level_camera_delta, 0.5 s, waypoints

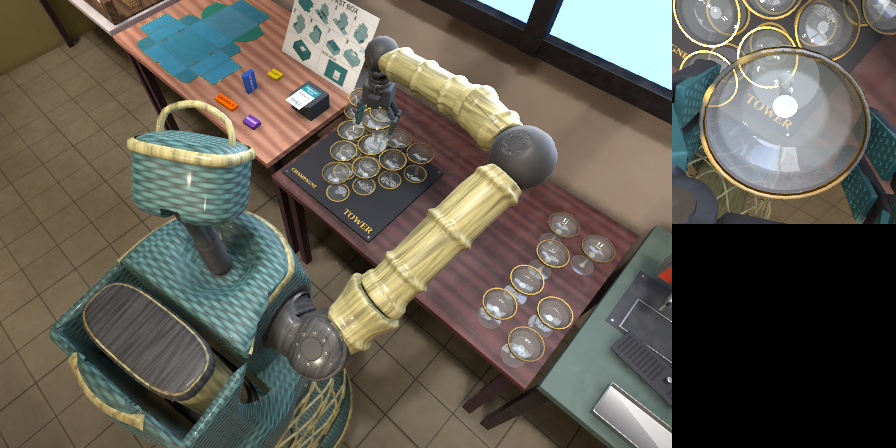R 89 942 937, -1 100 -1, 91 1 -42, 90. Base. Camera 1279, -3 85 53, 100 3 0

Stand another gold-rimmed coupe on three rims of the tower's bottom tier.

R450489594501521500490 B500500500
